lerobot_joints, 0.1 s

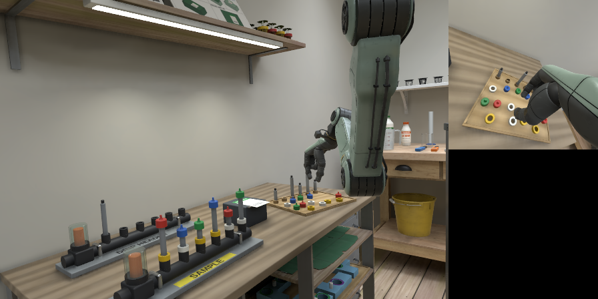R joints 78 19 104 23 -90 -24, 295 -532 128, 9 3 -100, 69 -72 4, 17, tips 20 31 148, 20 82 150, 8 52 89, -13 49 80. Torso joints 655. Base. Camera 102 762 378, 40 -91 -10, -92 -40 -6
{"j1.pos": 78.3, "j2.pos": 18.7, "j3.pos": 104.2, "j4.pos": 23.1, "j5.pos": -89.9, "j6.pos": -23.7, "grip.pos": 15, "thumb_x.pos": 19.8, "thumb_y.pos": 30.9, "thumb_z.pos": 148.2, "index_x.pos": 20.2, "index_y.pos": 82.5, "index_z.pos": 149.7, "middle_x.pos": 8.0, "middle_y.pos": 52.3, "middle_z.pos": 89.2, "ring_x.pos": -13.3, "ring_y.pos": 48.7, "ring_z.pos": 79.5, "t1.pos": 655.4, "forward.pos": 0.0, "left.pos": 0.0, "turn_left.pos": 0.0}

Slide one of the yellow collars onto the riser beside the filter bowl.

{"j1.pos": 82.4, "j2.pos": 21.5, "j3.pos": 96.8, "j4.pos": 25.4, "j5.pos": -87.1, "j6.pos": -28.9, "grip.pos": 15, "thumb_x.pos": 19.9, "thumb_y.pos": 30.8, "thumb_z.pos": 148.2, "index_x.pos": 20.0, "index_y.pos": 82.4, "index_z.pos": 149.5, "middle_x.pos": 8.0, "middle_y.pos": 52.5, "middle_z.pos": 89.5, "ring_x.pos": -13.3, "ring_y.pos": 48.6, "ring_z.pos": 79.3, "t1.pos": 655.3, "forward.pos": 0.1, "left.pos": 0.0, "turn_left.pos": 0.0}
